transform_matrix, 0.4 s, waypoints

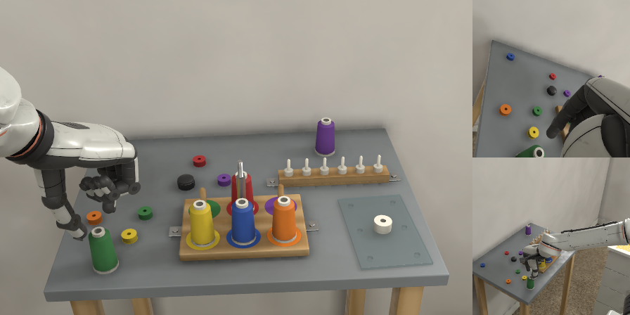R 558 47 103, 2 -1 -100, 87 -48 2, 23, tips 21 36 177, 22 98 178, 9 61 105, -14 58 93, -30 55 84. Camera -87 -207 627, 83 6 -55, 4 -100 -5
matrix: 0.484 0.875 0.020 0.558 0.875 -0.484 -0.013 0.047 -0.002 0.024 -1.000 0.103; gripper: 0.023; thumb: 0.021 0.036 0.177; index: 0.022 0.098 0.178; middle: 0.009 0.061 0.105; ring: -0.014 0.058 0.093; little: -0.030 0.055 0.084

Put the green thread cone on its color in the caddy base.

matrix: 0.485 0.875 0.019 0.558 0.875 -0.484 -0.013 0.047 -0.002 0.023 -1.000 0.065; gripper: 0.022; index: 0.021 0.098 0.178; middle: 0.009 0.062 0.105; ring: -0.014 0.058 0.094
